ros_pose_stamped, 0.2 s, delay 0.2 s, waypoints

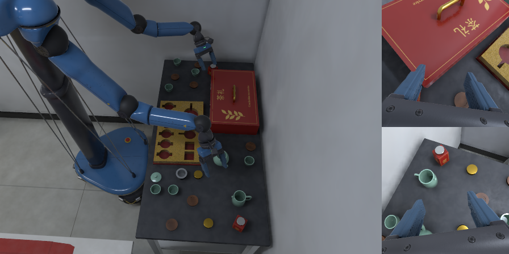R 649 -491 204, 25 -51 -82, -89 -45 0, 78. L 686 202 157, 35 -54 -77, -84 -55 0, 72. Base. Camera 518 -1023 1313, 3 57 -82, 100 -5 -1
right_pose: {position: {x: 0.6489, y: -0.4914, z: 0.2041}, orientation: {x: 0.813, y: -0.501, z: 0.253, w: 0.157}}
right_gripper: {position: 0.0780}
left_pose: {position: {x: 0.6859, y: 0.2023, z: 0.1570}, orientation: {x: 0.827, y: -0.447, z: 0.300, w: 0.163}}
left_gripper: {position: 0.0720}
base: {forward: 0.0000, left: 0.0000, turn_left: 0.000}

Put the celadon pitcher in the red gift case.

right_pose: {position: {x: 0.6485, y: -0.4925, z: 0.2039}, orientation: {x: 0.813, y: -0.501, z: 0.253, w: 0.157}}
left_pose: {position: {x: 0.6855, y: 0.2013, z: 0.1575}, orientation: {x: 0.827, y: -0.447, z: 0.300, w: 0.162}}
base: {forward: -0.0139, left: -0.0981, turn_left: 0.101}
